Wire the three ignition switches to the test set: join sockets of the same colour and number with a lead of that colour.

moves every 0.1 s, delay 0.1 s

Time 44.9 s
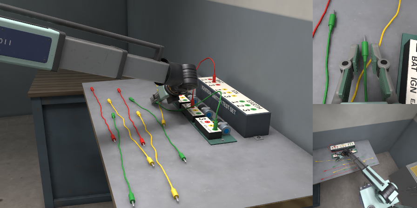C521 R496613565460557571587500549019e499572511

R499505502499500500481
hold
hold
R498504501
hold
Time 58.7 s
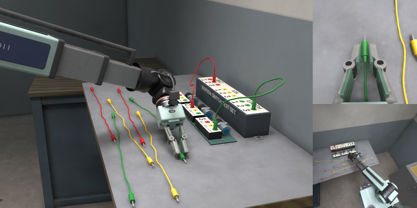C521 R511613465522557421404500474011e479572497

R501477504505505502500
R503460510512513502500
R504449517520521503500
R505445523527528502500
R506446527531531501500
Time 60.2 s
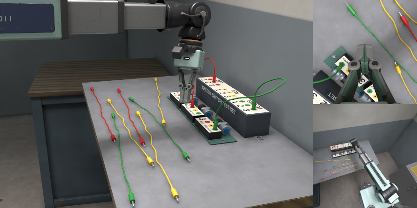C521 R515583484489596474409501540000e498527488

R498520489486485505500
R498524488479479506500
R497525487473473506500
R496526488470471505500
R496525487469470503500
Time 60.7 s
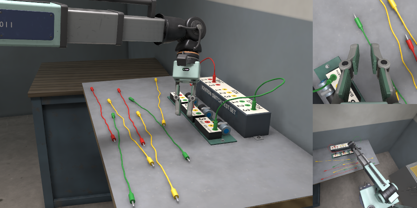C521 R514591480492586450401501517019e497537495

R496525488470471501500
R496524488474474499500
R496522489478479498500
R497520489485485498500
R497517490
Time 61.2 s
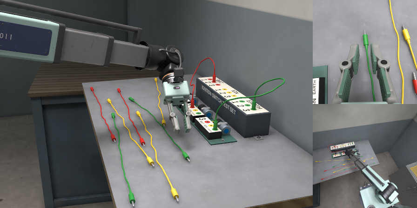C521 R512601475515562423402500481019e485558505

R499512493496496499500
hold
hold
hold
hold
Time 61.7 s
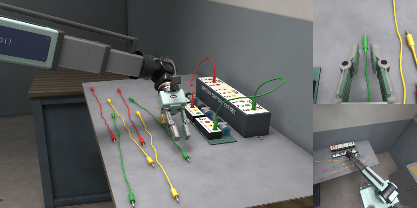C521 R512605473520557420403500475019e481565504

R502509490
R504517482
R505524478
R504524482
R502518489
hold
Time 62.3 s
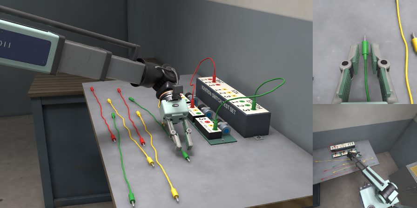C521 R513611467520557421403500475019e482570500

hold
R500501499500500500481
hold
hold
hold
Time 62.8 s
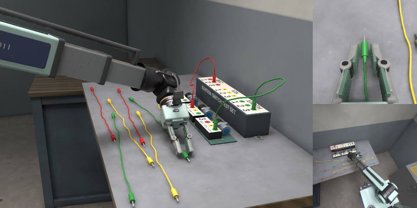C521 R513613466520557420403500475018e482572498

hold
hold
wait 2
R501489502502501500500
R501476504505504501500
R502459510513512502500
